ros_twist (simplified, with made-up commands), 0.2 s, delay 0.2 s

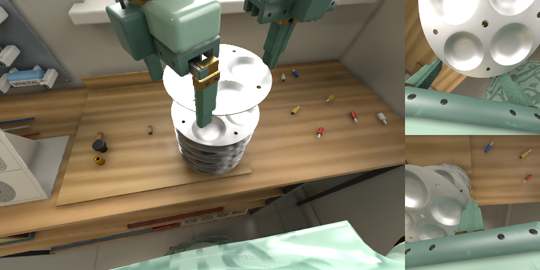R 419 -170 271, 1 -1 -100, 17 -99 1, 0. L 367 -8 270, 3 -1 -100, -87 -50 -2, 109. Base. Camera 180 -12 437, 54 -9 -84, -17 -99 0

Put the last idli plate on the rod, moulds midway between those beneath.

right_twist: {linear: {x: 0.001, y: -0.003, z: 0.000}, angular: {x: 0.02, y: 0.01, z: 0.01}}
right_gripper: {position: 0.000}
left_twist: {linear: {x: 0.000, y: 0.000, z: 0.000}, angular: {x: 0.00, y: 0.00, z: 0.00}}
left_gripper: {position: 0.110}
cmd_vel: {linear: {x: 0.000, y: 0.000}, angular: {z: 0.00}}
